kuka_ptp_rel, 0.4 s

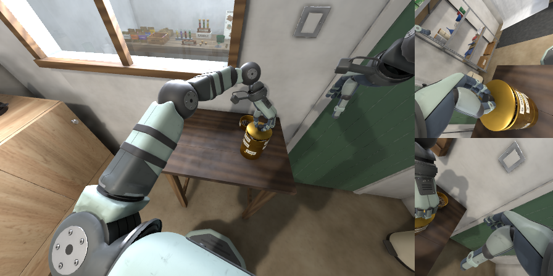R joints 161 13 33 87 43 -35 -18, 550 -157 329, 0 0 -100, 100 0 0, 81, tips 13 -10 103, 18 89 104, 3 90 105, -11 90 102. L joints 116 0 24 44 -52 -69 -44, 559 -6 170, 0 -1 -100, 26 97 -1, 15, tips 13 -25 104, 18 -52 105, 4 -53 105, -10 -48 102. Torso joints 628. Camera 125 30 557, 59 26 -76, 40 -92 0

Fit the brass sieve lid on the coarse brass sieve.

R: PTP_REL {A1 0.05, A2 0.03, A3 0.00, A4 0.05, A5 0.01, A6 0.01, A7 0.01}
L: PTP_REL {A1 0.42, A2 -0.38, A3 -2.59, A4 1.95, A5 -1.13, A6 3.00, A7 -0.51}
L: GRIP(0.3)
